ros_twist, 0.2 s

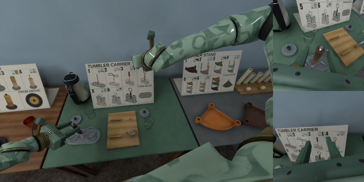R 548 -225 1142, 83 -4 -55, -5 -100 0, 40. L 456 164 920, 48 -67 -57, -81 -59 1, 48. Base. Camera 110 -30 1463, 61 -25 -75, -38 -92 0

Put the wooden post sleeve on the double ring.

right_twist: {linear: {x: 0.000, y: 0.000, z: 0.000}, angular: {x: 0.00, y: 0.00, z: 0.00}}
right_gripper: {position: 0.040}
left_twist: {linear: {x: 0.001, y: -0.002, z: -0.005}, angular: {x: -0.01, y: -0.02, z: -0.02}}
left_gripper: {position: 0.056}
cmd_vel: {linear: {x: 0.000, y: 0.000}, angular: {z: 0.00}}
